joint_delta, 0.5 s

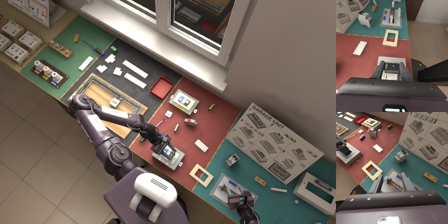R joints 57 86 -85 129 -27 -2 -114, 417 -178 165, 40 58 -71, 82 -57 0, 50. L joints 60 88 -105 128 -21 9 -141, 314 169 101, 18 -70 -69, -97 -24 0, 43. Torso joints 807. Base. Camera 72 -61 1508, 26 28 -92, 75 -67 1

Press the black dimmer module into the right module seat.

L486484492485519495491490 B500500500
